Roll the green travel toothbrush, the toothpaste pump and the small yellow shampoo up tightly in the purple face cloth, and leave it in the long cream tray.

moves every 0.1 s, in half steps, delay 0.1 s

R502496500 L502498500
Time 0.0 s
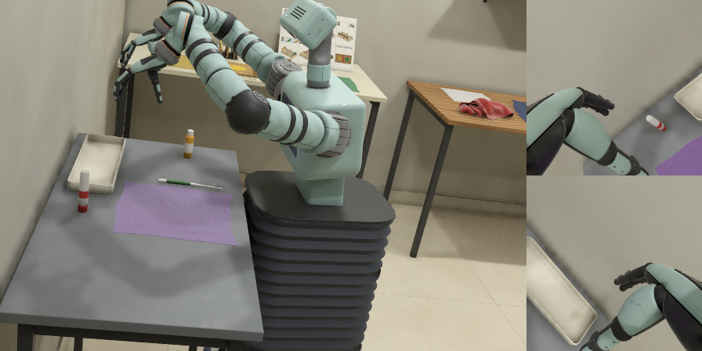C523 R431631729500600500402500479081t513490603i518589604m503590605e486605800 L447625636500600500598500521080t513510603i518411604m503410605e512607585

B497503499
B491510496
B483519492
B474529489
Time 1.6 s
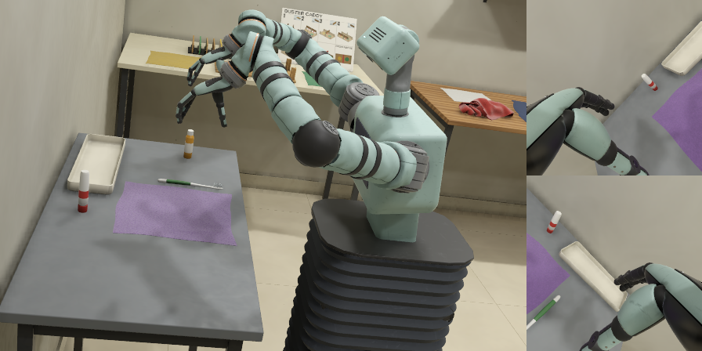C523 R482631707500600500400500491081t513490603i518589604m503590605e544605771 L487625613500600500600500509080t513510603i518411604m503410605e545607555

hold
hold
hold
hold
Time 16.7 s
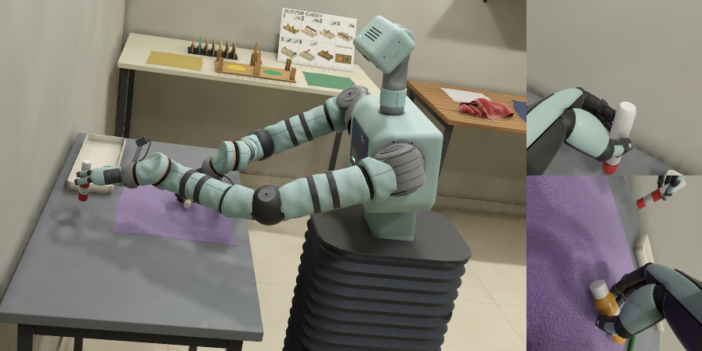C523 R482699663496590542400500491022t512522604i518556605m503557605e527672717 L419679631435542564570500572017t513476604i518446605m503445605e533660591

Rt500498500i500502500m500502500 L520488502488504495500
Rt500498500i500502500m500503500 L531488507479508490500
Rt500495500i500506500m500506500 L543490510473510486500t501490497
R502486502t500495500 L549492512470512485500t501488496i500507498m500504498
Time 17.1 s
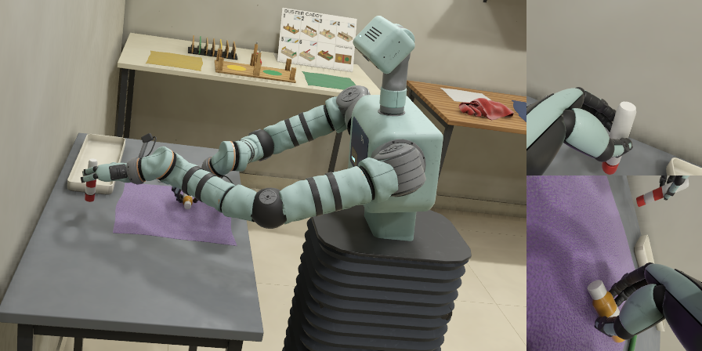C523 R482699663496591542400500491027t512520604i518559605m503559605e527672718 L424678631440553560573505568017t513476604i518446605m503445605e533660587

R502474502t500498500i500501500m500501500 L549494512468512483500t502487496e500484476
R502462502498494498500i500499500 L549496512466512483500t502486496i500508498m501505498e498480480
R501456506498486496500 L547498512468512483500
R499464514495478494500 L547498512468512483500t501487496
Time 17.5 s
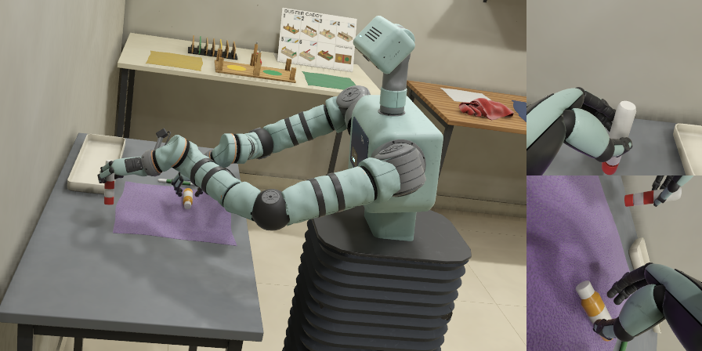C523 R481694663495591541401501487032t512517604i518561605m503562605e526671718 L435678633452573549579512560017t513475604i518446605m503445605e534658581

R500476520493470493500 L549500512466512483500
R498482524493466493500m501500500 L547502514467510485500
R498486526493466491500 L547502514469510485500
R496488526493466491500 L547504514468512483500
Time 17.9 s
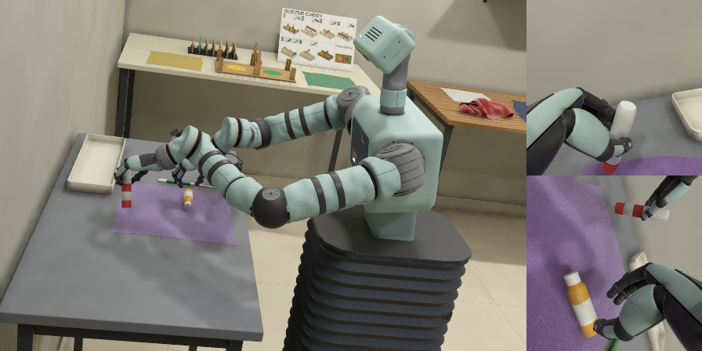C523 R481689668491593536406505465032t512517604i518561605m503561605e525667728 L445679635464587533585516550017t513475604i518446605m504445605e534656579

R496490526493466491500 L547504514468512483500e491484509
R496492526493466491500 L547504514468510483500
R495492529493466493500 L547506512468510483500
R495494529493468493500 L547506512466512483500
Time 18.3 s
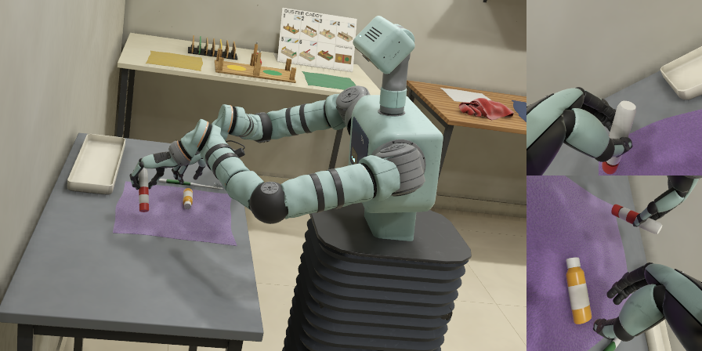C523 R479688673489595528419508442032t512517604i518561605m504561605e527666739 L456681637477596513591516539017t513475604i518446605m504445605e532654580

R496494526493468491500 L547506514466512483500
R496496526493466491500 L547510514468510483500
R494496527493466493500 L547510512468510483500
R495496529493466493500 L547512512468510483500
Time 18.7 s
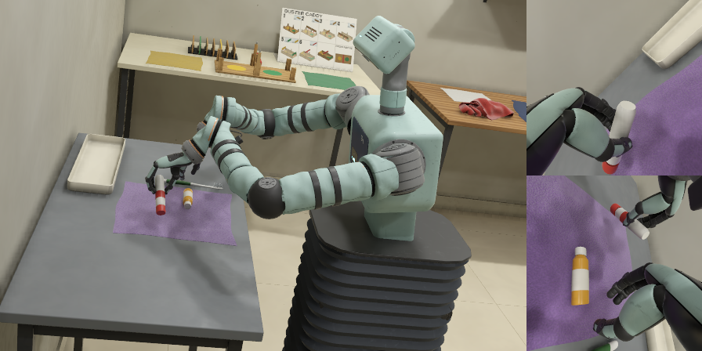C523 R478687679489597520437509423032t512517604i518561605m504561605e530665748 L466684639489599490595513527017t513475604i518446605m504445605e531653584

R494496527493466491500 L545514512467510485500
R496498526493466491500 L545516514467510485500e493496531
R494500527493466493500 L545518512468510483500
R494500527493466493500 L543524510470510483500
